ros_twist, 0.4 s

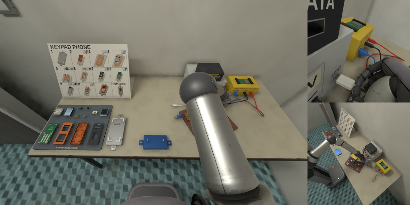R 594 -381 32, 50 -1 -87, -1 -100 0, 0, tips 15 33 88, 17 43 89, 5 36 61, -8 34 54. Base. Camera 124 -2 587, 61 0 -79, 0 -100 0

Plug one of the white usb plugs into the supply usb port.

twist: {linear: {x: 0.020, y: 0.004, z: 0.001}, angular: {x: 0.00, y: 0.00, z: 0.00}}
gripper: {position: 0.001}
thumb: {thumb_x: -0.003, thumb_y: -0.023, thumb_z: 0.016}
index: {index_x: -0.005, index_y: 0.022, index_z: 0.019}
middle: {middle_x: 0.000, middle_y: 0.000, middle_z: -0.008}
ring: {ring_x: 0.000, ring_y: 0.000, ring_z: -0.006}
cmd_vel: {linear: {x: -0.001, y: -0.001}, angular: {z: -0.002}}
